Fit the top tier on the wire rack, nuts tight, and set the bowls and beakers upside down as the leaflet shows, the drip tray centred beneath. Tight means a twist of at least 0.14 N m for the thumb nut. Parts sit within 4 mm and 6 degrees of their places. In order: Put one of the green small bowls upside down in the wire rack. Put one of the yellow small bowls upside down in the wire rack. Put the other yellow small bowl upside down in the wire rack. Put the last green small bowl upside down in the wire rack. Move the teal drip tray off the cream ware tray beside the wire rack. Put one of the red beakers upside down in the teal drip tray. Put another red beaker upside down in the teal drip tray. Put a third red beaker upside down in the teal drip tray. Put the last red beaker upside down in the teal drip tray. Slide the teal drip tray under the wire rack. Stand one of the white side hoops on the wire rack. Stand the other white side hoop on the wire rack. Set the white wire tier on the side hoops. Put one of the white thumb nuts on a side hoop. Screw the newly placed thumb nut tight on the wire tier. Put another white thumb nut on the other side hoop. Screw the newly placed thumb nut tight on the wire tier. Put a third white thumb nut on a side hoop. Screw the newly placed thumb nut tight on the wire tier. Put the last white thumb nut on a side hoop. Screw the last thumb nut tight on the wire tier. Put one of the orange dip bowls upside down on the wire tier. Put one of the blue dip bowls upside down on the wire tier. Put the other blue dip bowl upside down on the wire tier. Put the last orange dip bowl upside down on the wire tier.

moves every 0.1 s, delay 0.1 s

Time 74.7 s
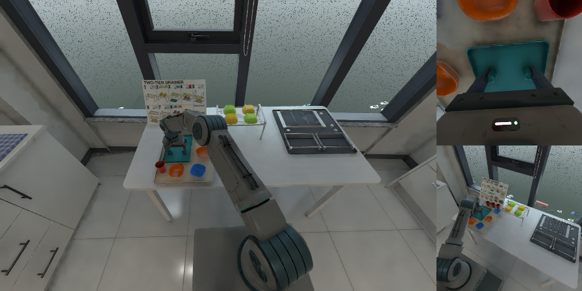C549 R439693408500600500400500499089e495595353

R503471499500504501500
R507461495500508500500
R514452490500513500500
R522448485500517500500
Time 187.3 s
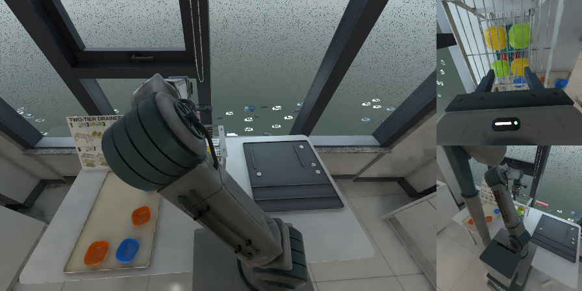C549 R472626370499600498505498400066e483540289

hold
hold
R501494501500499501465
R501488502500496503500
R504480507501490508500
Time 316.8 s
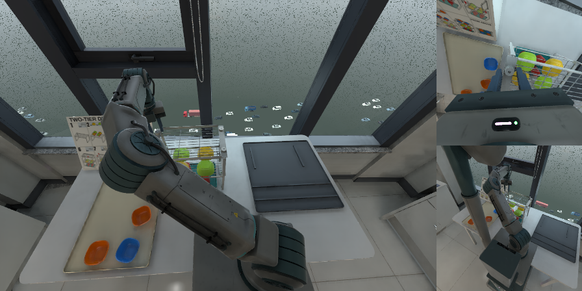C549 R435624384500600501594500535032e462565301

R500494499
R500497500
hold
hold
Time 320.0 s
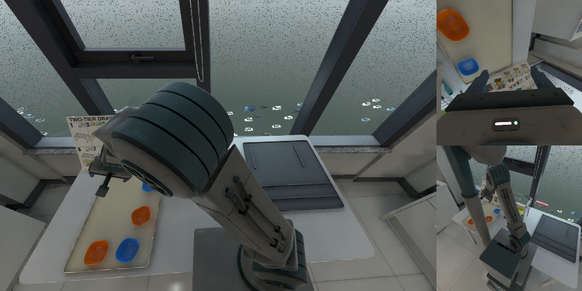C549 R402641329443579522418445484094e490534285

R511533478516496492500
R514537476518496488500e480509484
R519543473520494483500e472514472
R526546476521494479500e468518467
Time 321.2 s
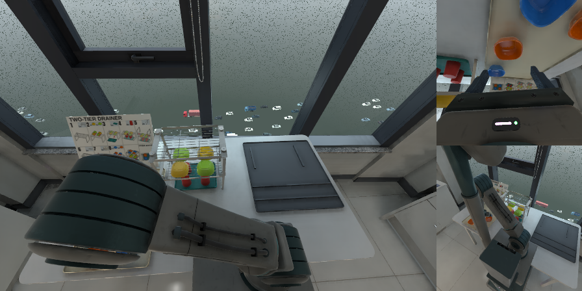C549 R419671313474581553410501456094e472546271

R500507500502500501500
R500515501504500502500
R500525502507500504500
R499530504509500505500
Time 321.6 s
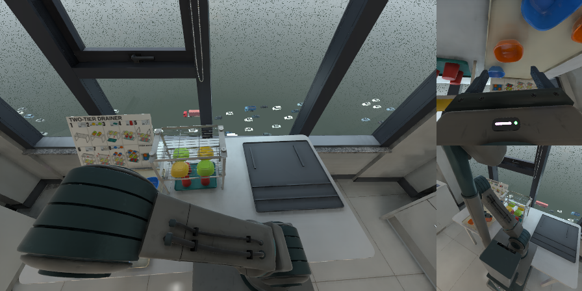C549 R419679314471575559410500456094e466551269

R498530504507499504500
R497526504504499503500
R498521505
R498517505501500500500
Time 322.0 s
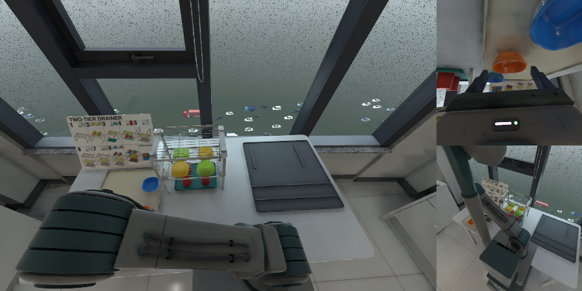C549 R417689316468571563411500455094e457563268

R499510503
R500503501
hold
hold
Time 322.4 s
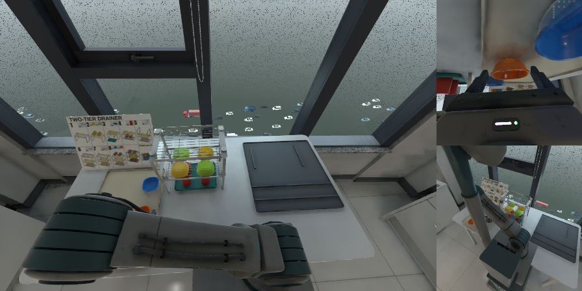C549 R417691316468570563411500455094e456565269

R500500500500500500497
R500500500500500500496
R500500500500500500497
hold
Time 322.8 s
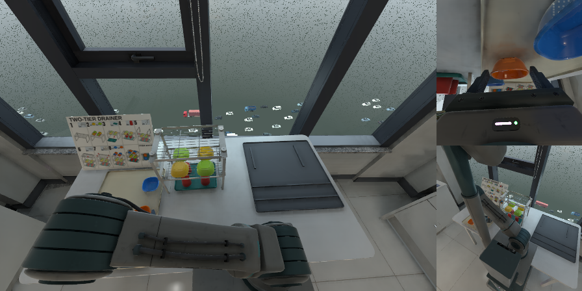C549 R417691316468570563411500455088e456565269

R501500500500500500497
hold
R500499500500500500497
hold
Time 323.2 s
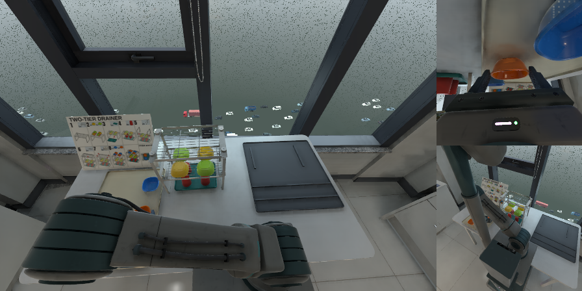C549 R417691316468570563411500455082e456565269

R500500500500500501497
hold
R501500500500500500500
hold
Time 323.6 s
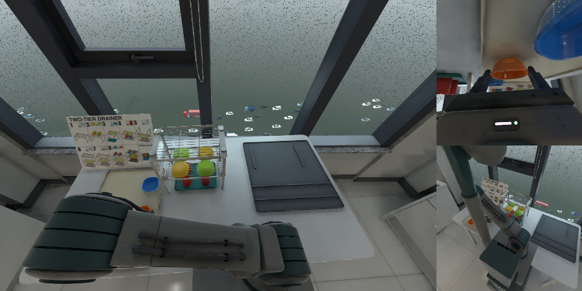C549 R417691316468570563411500455081e456565269

hold
R500493500
R499486501500501501500
R496482504498506506500
R492482507495512511500
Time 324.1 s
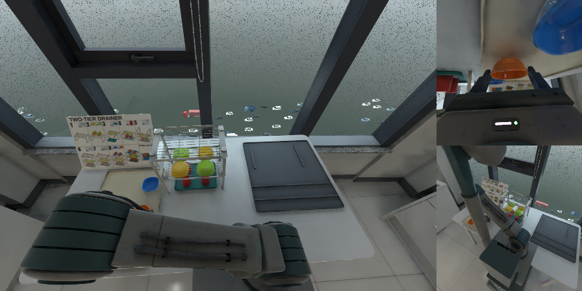C549 R417687317468570564410498456081e458561269

R488485511492518518500
R485488515490523524500
R484491517489526527500
R484492516488527527500
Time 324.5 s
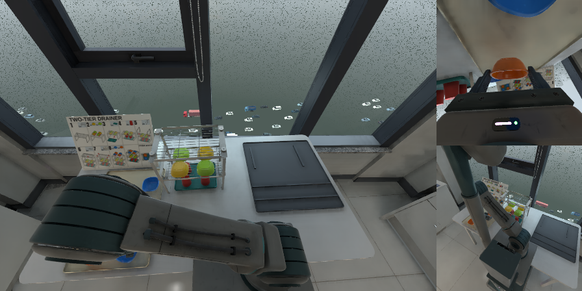C549 R411681322466568565408462491081e460559276

R485493514488526527500
R486494515488526528500e499503514
R487495514488526528500
R487496514488526528500
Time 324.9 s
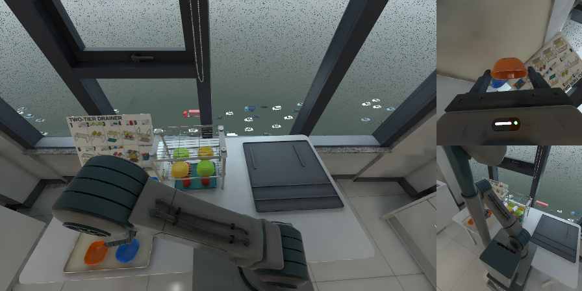C549 R404678329464565567435431532081e460560283

R488496514489526528500
R488497514489526528500
R488498512489526528500
R488499513489526528500
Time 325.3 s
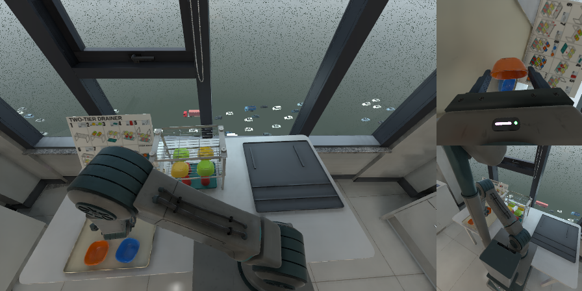C549 R400677334464562570478422558081e459563290

R488499513489525529500
R488500513489525529500
R488501513490525529500
R488502513491525529500e494514507
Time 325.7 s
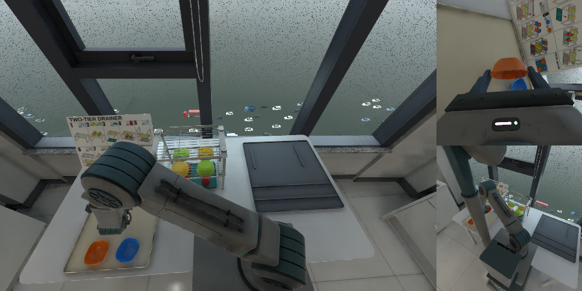C549 R394677339465558574534435568081e458568296

R487503513491525530500
R487505512491525530500
R488507512492523529500
R489509511494521527500
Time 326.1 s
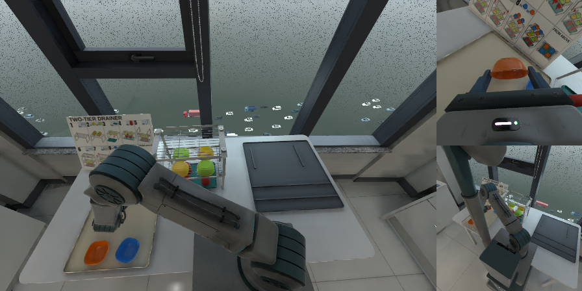C549 R389679345469553579579469553081e455576299

R492509508495517522500
R494510505496512517500
R497509503498507510500
R499510501499503504500
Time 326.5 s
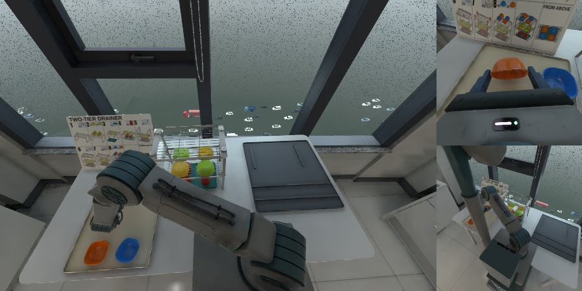C549 R385683348471550582594498534081e452583301

R500508498499501501500
R501508496497500499500
R503507494493500498500
R504508492490500496500
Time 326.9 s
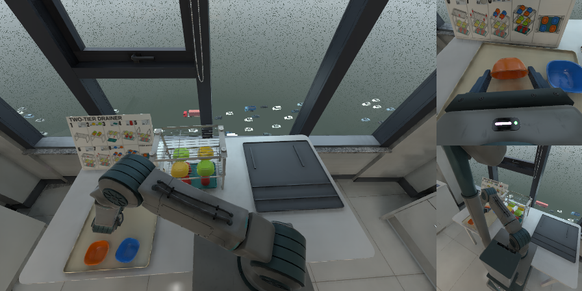C549 R386687346472554580595500532081e452584302

R504509491488500495500
R503510491487500496500
R502511492487500496500
R502511494488500496500
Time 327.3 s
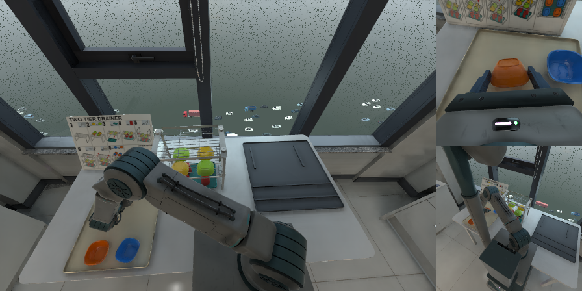C549 R387691343477569569595500532081e455582307

R502510496490500496500
R501508498492500497500
R501505499
hold
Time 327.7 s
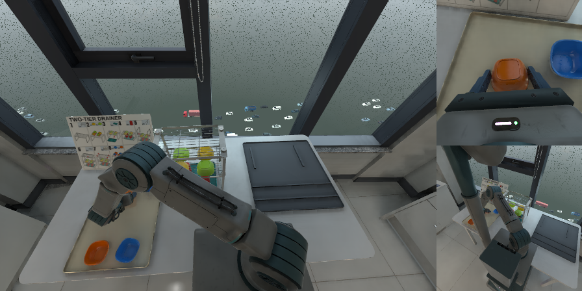C549 R387694342480577561595499532081e456583311

R500500499499500500500
hold
hold
R501493501
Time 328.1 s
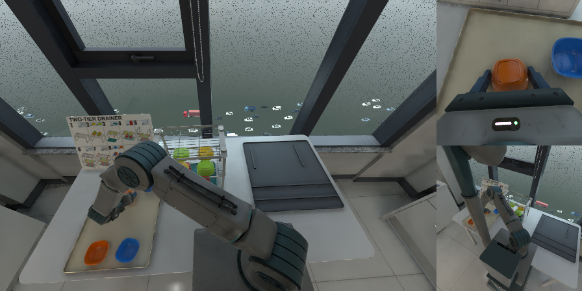C549 R387695341480577560595500532081e456583311

R501485501
R502473502501500499500
R504463503502500498500
R507453506504499496500
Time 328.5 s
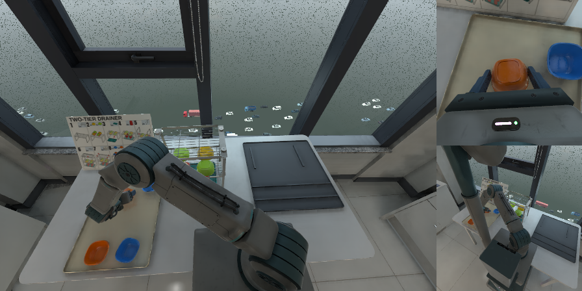C549 R388687342481577561595498532081e460576311

R511446509505499495500
R514441513506500494500
R517440515506500494500
R519441515506500494500
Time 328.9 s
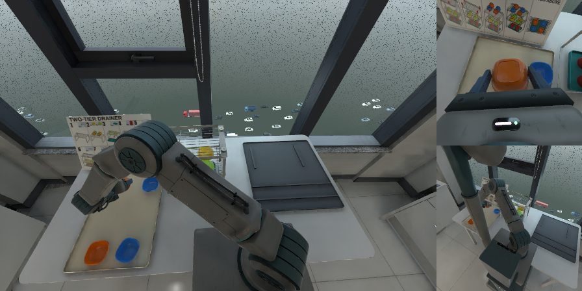C549 R393663346486574566594489532081e469561309

R521442516507500494500
R524444517507501496500
R527446518506502498500
R532448519505503500500
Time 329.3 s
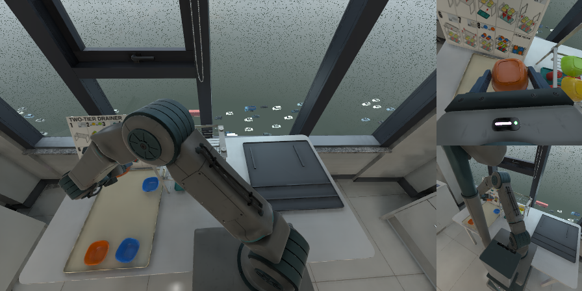C549 R403639353491568573593480531081e481547306

R536452520504505501500
R541458522504506503500
R545464524503506506500
R550473525502507507500
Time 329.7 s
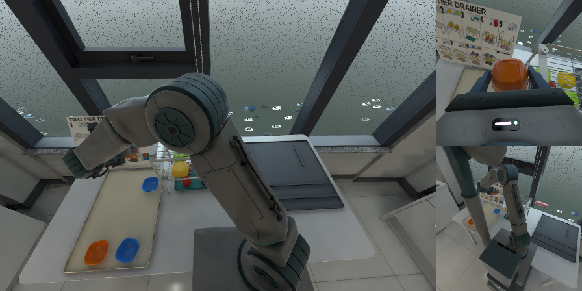C549 R422618363494563578596483522081e497535301

R553481525501508508500
R553492526500508508500
R552499526500507507500
R545505523500505506500
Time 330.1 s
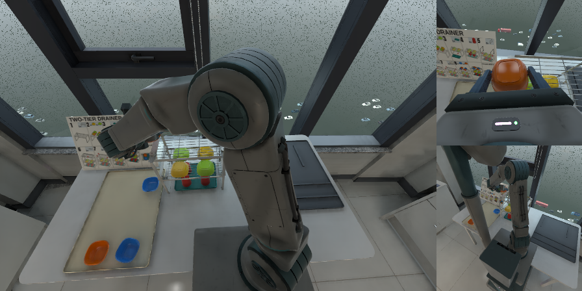C549 R444614374495561579599494511081e511528296

R536508520500504505500
R524509514500503503500
R514508509500502501500
R506504505
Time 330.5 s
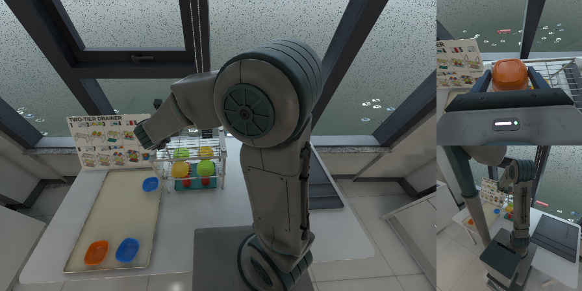C549 R455617380495561579600499507081e515527296

R502502502
R501500500
hold
hold
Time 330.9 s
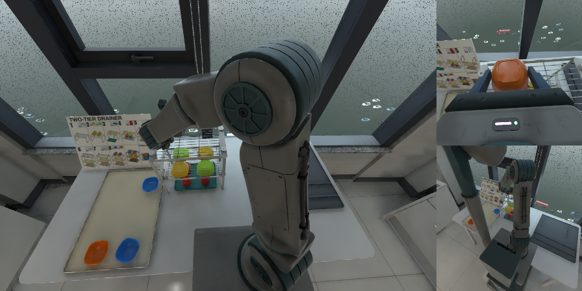C549 R456618380496561579600499507081e515527296

R500500500500500501500
hold
hold
R500507502498500500500
R499514504496500499500
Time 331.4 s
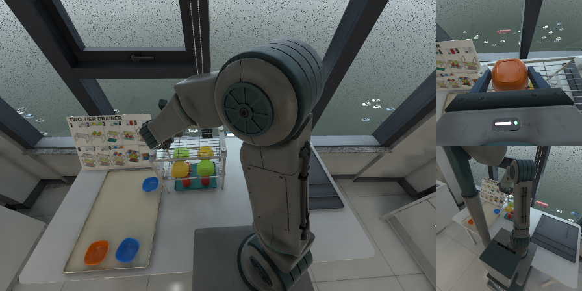C549 R456618381495561579600500507081e515527297

R499516505496500499500
R499514503497500500500
R500512501
R501510501
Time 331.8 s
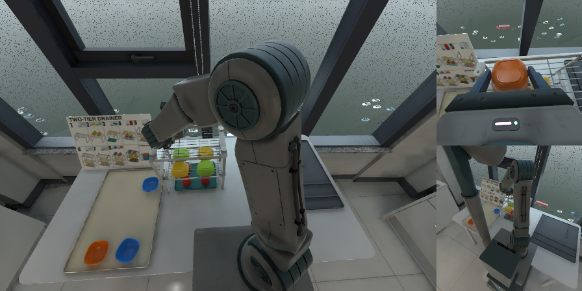C549 R455624382496565576600499506081e512529301

R500506500
R500502500
hold
hold
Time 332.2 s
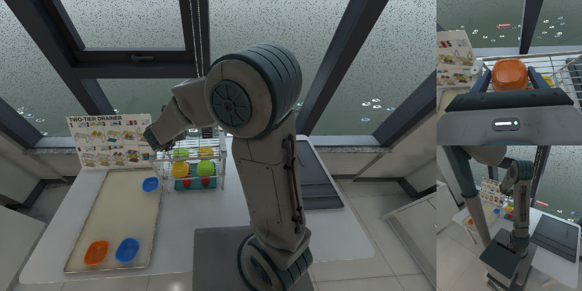C549 R455627382495565576600499507081e512530301

R500500500500500500510
hold
hold
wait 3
R501494497
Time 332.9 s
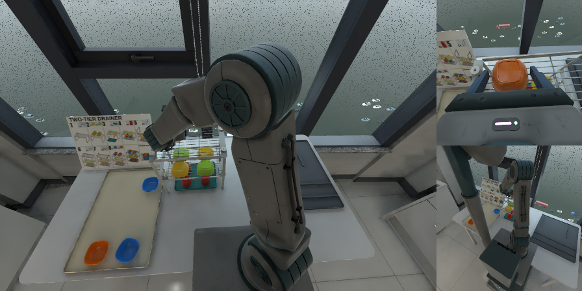C549 R455627382495565576600499507091e512530302

R501487492500500500503
R496479486500496498500
R489475481500490495500
R476480472502481489500
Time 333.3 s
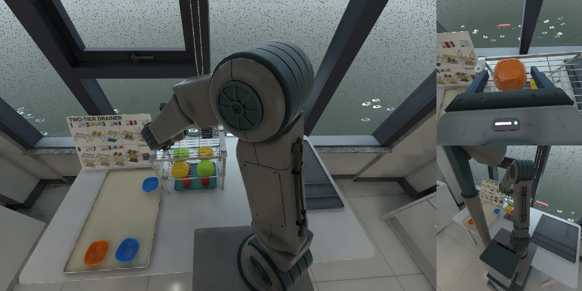C549 R454620378494566575599497511094e515527295

R465488464504472485500
R462497462505468482500
R466503463507467481500
R471507464509467481500
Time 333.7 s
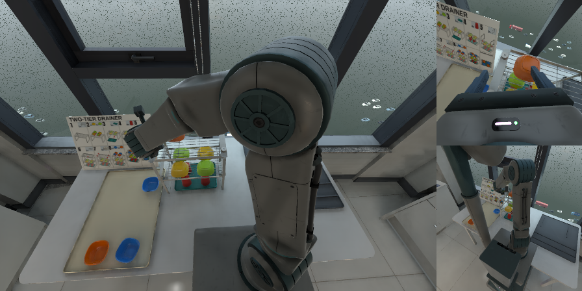C549 R439617362476564573580470552094e515525290

R475510465510467481500
R479512467511468481500
R482513469512468481500
R484514469512469481500
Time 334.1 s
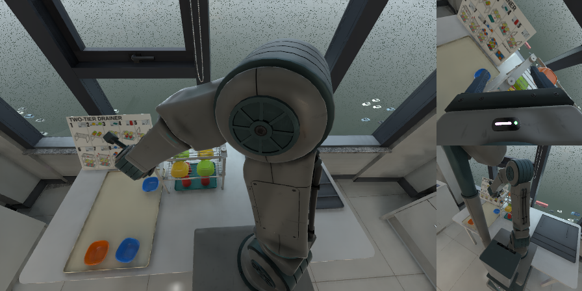C549 R429621348461562568535442573094e514526289

R486515469513469481500
R488516470514470481500
R489517472515470481500
R491517472515470480500
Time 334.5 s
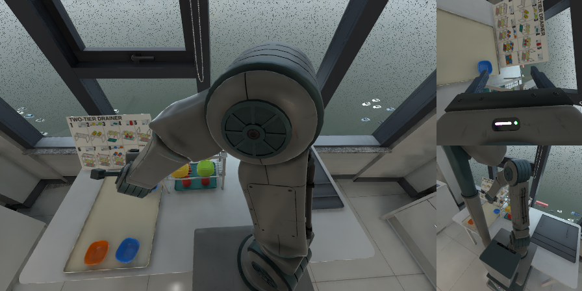C549 R424627336451562561490426567094e510527290

R492517472516470480500
R493518472516470481500
R493519472515470481500
R495520472515470481500
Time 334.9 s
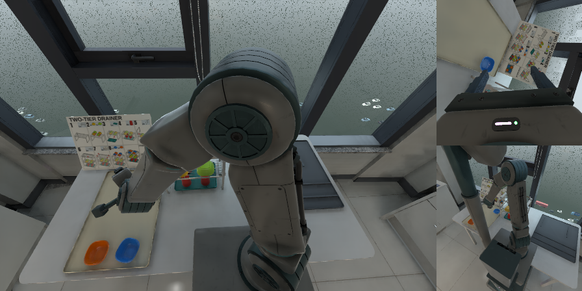C549 R420636323444565551439426528094e506528290

R496520471516469482500
R496521472516469483500
R496521472516469483500
R497522471515468483500
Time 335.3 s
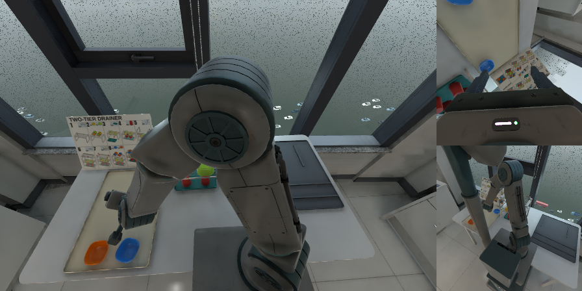C549 R419644313441569542421441485094e500530290

R498523470515468484500
R499524469515468485500
R499526468515467486500
R500528467515467487500
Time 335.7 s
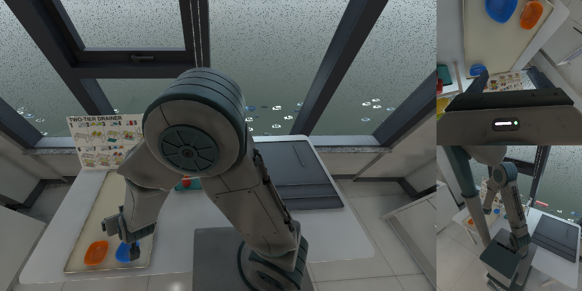C549 R418654300441575530429469437094e493533289

R500529468514468489500
R500527471512472491500
R500525476510477493500
R499520483507483496500
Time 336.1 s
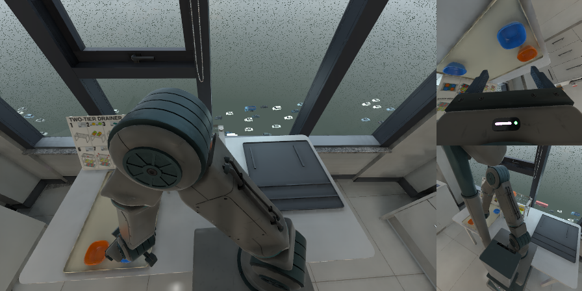C549 R417666287443580519461493408094e483539287

R499514489504489498500
R500507495502495499500
R500502498501498499500
hold
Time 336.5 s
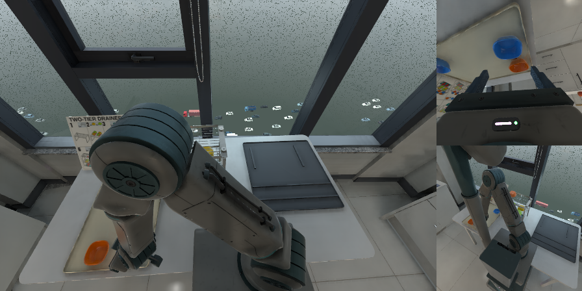C549 R417671283443580516474500403094e479542287

hold
hold
R500508500500500502500
R499516501501499505500
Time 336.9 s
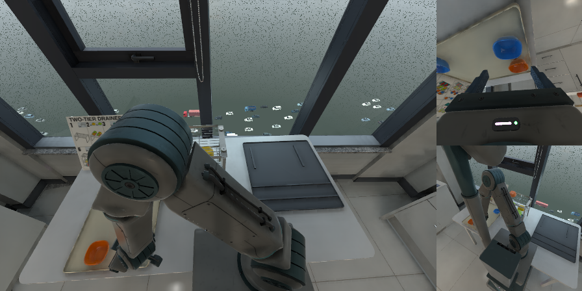C549 R417672283442580515475500403094e478543288

R498526502502499508500
R497531502502499510500
R496531500501499509500
R495526501501499506500
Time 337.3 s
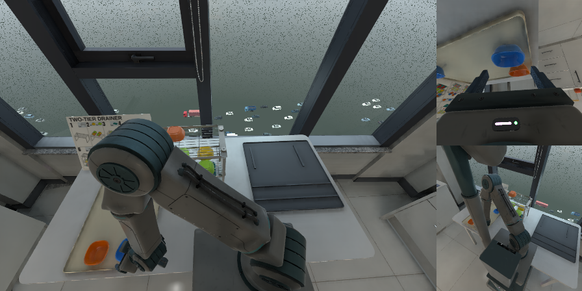C549 R415685283432572516477499403094e466557295

R494521502
R495517501
R497510501
hold
